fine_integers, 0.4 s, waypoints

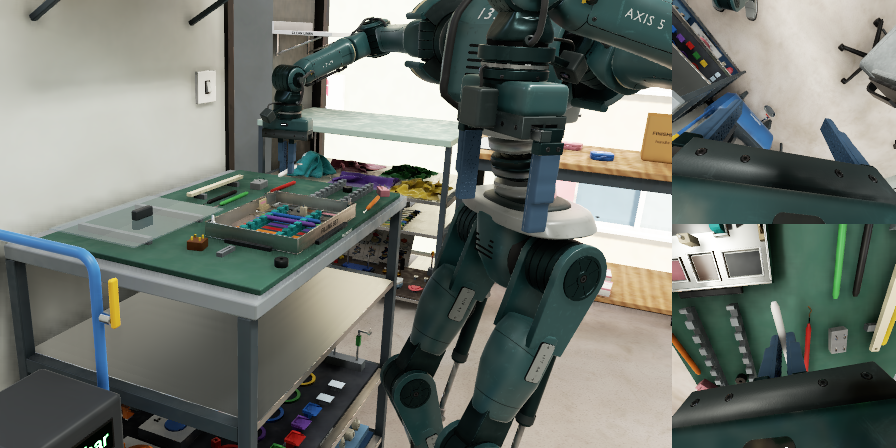R 323 -425 922, 0 0 -100, 82 -57 0, 9. L 359 478 1089, 0 0 -100, 0 100 0, 110. Base. Camera 725 994 1251, -34 -89 -30, -94 34 4
32348,-42534,92231,-27851,-14481,-72,857,35934,47835,108927,-11,31412,3,11000,0,0,0

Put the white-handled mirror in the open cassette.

36408,-32205,92544,-23829,-20416,-2,0,35999,47842,108902,-7,31413,1,11000,-9,-1,0
